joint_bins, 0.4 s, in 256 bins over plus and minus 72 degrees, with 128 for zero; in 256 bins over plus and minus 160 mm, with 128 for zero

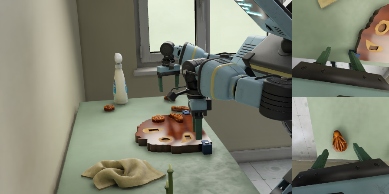R joints -14 70 73 76 72 -107 -124, 252 -767 64, 0 0 -100, 100 -1 0, 79. L joints 130 7 -85 88 95 -95 59, 492 -36 108, -1 -1 -100, -37 -93 1, 60. Torso joints 278. Base. Camera 1078 1024 568, -35 -90 -27, -93 37 -5

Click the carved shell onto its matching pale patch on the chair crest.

129 125 119 126 129 137 127 184 128 128 128 128 128 128 128 139 128 128 128 128
